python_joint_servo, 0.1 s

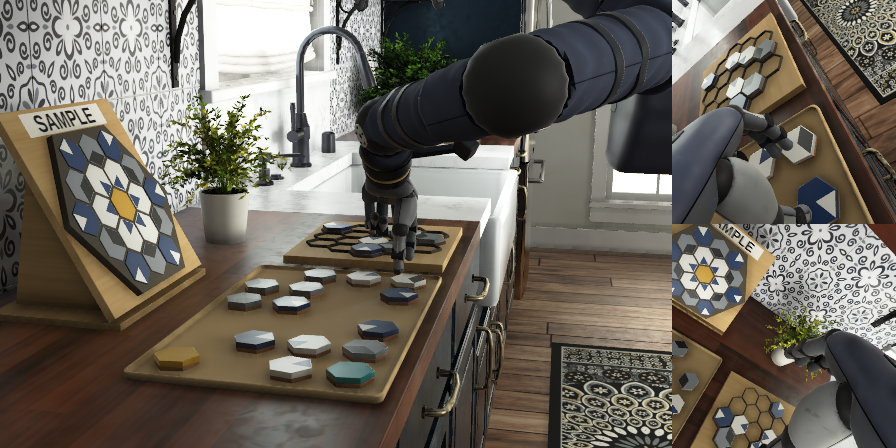R joints 127 14 -84 101 91 -96 87, 439 35 1329, 0 0 -100, 100 0 0, 96, tips 15 -12 123, 21 106 124, 4 106 125, -13 107 122, -28 104 102. L joints 75 65 -93 121 96 -46 -35, 402 165 976, 0 0 -100, -13 99 0, 55, tips 15 -11 125, 24 -81 126, 7 -82 126, -10 -40 66, -22 -39 60. Torso joints 777. Camera 148 1341 1283, 28 -94 -21, -96 -28 0
right.servo_j([2.217, 0.250, -1.458, 1.770, 1.595, -1.680, 1.522])
right.gripper.move(0.096)
right.move_thumb(0.015, -0.012, 0.123)
right.move_index(0.021, 0.106, 0.124)
right.move_middle(0.004, 0.106, 0.125)
right.move_ring(-0.013, 0.107, 0.122)
right.move_little(-0.028, 0.104, 0.102)
left.servo_j([1.313, 1.131, -1.632, 2.106, 1.677, -0.806, -0.608])
left.gripper.move(0.055)
left.move_thumb(0.015, -0.011, 0.125)
left.move_index(0.024, -0.081, 0.126)
left.move_middle(0.007, -0.082, 0.126)
left.move_ring(-0.010, -0.040, 0.066)
left.move_little(-0.022, -0.039, 0.060)
torso.move(0.777)

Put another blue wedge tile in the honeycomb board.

right.servo_j([2.216, 0.252, -1.458, 1.771, 1.594, -1.680, 1.521])
left.servo_j([1.294, 1.179, -1.627, 2.101, 1.707, -0.811, -0.675])
left.move_thumb(0.015, -0.012, 0.125)
left.move_index(0.024, -0.082, 0.126)
left.move_ring(-0.010, -0.040, 0.065)
